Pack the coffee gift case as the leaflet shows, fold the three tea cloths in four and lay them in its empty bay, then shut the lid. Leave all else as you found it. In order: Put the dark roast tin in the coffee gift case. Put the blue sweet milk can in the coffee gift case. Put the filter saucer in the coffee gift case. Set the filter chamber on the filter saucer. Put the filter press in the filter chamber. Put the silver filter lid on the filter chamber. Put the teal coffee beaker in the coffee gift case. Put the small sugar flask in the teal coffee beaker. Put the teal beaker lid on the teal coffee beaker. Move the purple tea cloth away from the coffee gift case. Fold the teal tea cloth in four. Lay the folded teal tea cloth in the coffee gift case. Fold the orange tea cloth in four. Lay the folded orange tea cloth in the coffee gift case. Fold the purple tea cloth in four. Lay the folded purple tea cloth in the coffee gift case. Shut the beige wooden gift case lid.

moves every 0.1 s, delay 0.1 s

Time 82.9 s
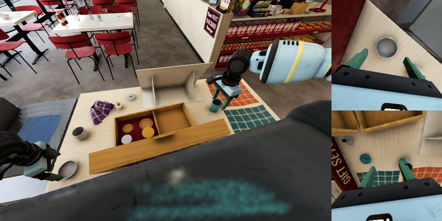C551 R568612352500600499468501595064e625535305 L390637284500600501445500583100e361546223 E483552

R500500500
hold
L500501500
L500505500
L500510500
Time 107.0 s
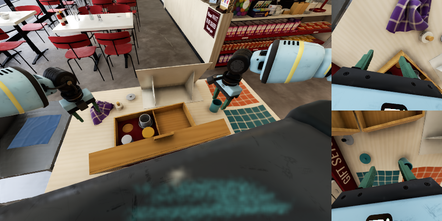C551 R568612352500600499468501595064e625535305 L408620338500600500571500570073e383544268 E483552

L491499499
L497500500500501500500
L500500500
hold
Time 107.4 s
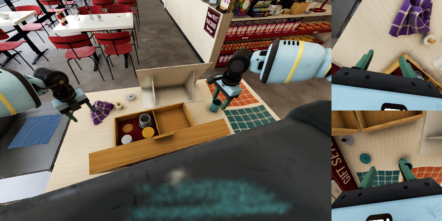C551 R568612352500600499468501595064e625535305 L404620338500600500573500568073e382544267 E483552

R500500499500500500465
R501502495500500501500
R503504489499500504500
R505507482498501506500
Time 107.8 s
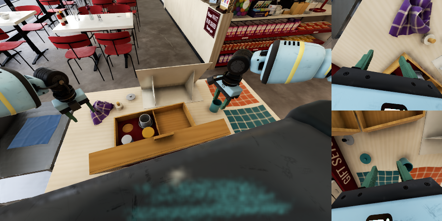C551 R569613349498600499468500595033e627536302 L405620338500600500573500568073e382544267 E483552

R506509475498502508500
R507512469497502511500
R509514464496501512500
R509514460496501513500
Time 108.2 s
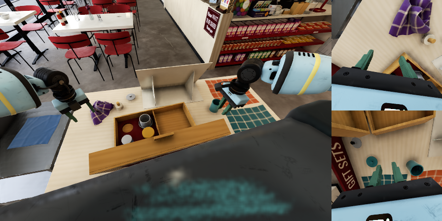C551 R572617339485599495470500596029e636542290 L405620338500600500573500568073e382544267 E483552

R506514460497502513500
R500514460496502513500
R493514459496502513500
R488513460496502513500
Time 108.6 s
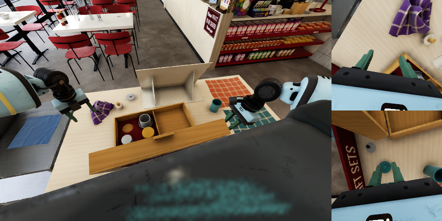C551 R573623321466593491473500596029e644548273 L405620338500600500573500568073e382544267 E483552

R487514463497502512500
R487517472498501508500e503499492
R488518482499500504500e499496508
R490516491499500501500
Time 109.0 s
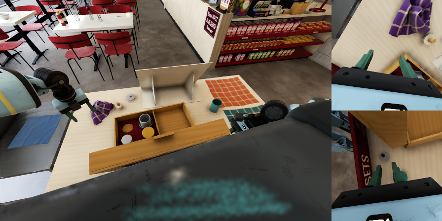C551 R567631307452587488475499597029e645548269 L404620338500600500573500568073e382544267 E483552

R493514496
R496507499
hold
hold
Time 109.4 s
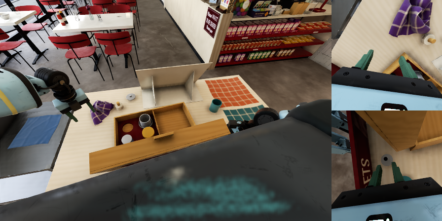C551 R564635305452587488475500597029e644548272 L404620338500600500573500568073e382544267 E483552

hold
hold
R498503500
R496506499
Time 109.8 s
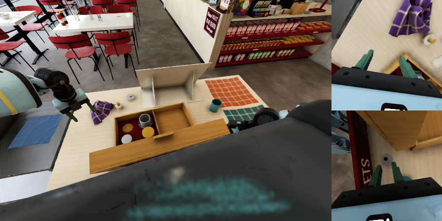C551 R564636305452587488475500597029e644548273 L404620338500600500573500568073e382544267 E483552

R494509498
R493512498
R491514497
R490515496
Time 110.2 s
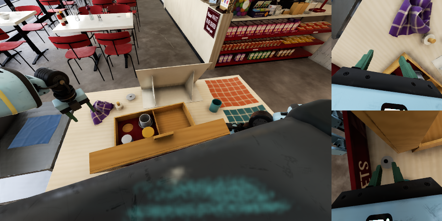C551 R561641304452587487475500597029e642548279 L404620338500600500573500568073e382544267 E483552

R491514497e494505514
R492512497e495506511
R494510497e496506508
R495506499 Le501495501
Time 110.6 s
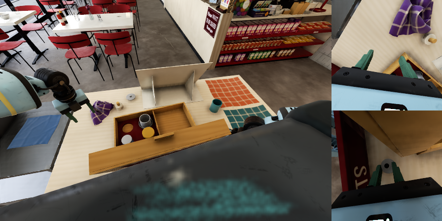C551 R557646302452587487475500597029e639550283 L405619338500600500573500568073e382544267 E483552

R498504499
R499501500
hold
hold
